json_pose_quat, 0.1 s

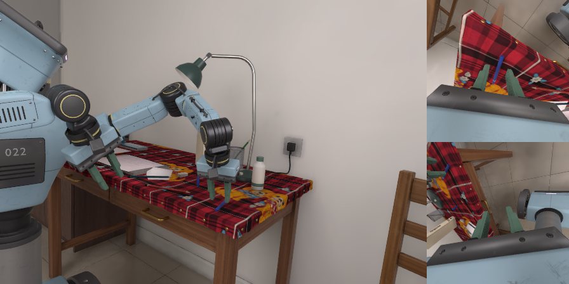R 359 145 114, -10 50 -86, 7 -86 -51, 36. L 467 427 43, -13 31 -94, -92 -39 -1, 36. Camera 981 -156 319, -68 72 -15, 71 70 7
{"right": {"position": [0.359, 0.145, 0.114], "rotation": [0.263, -0.963, -0.044, 0.038], "gripper": 0.036}, "left": {"position": [0.467, 0.427, 0.043], "rotation": [0.098, -0.823, 0.541, 0.141], "gripper": 0.036}}

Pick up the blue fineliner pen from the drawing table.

{"right": {"position": [0.359, 0.145, 0.113]}, "left": {"position": [0.461, 0.433, 0.022]}}
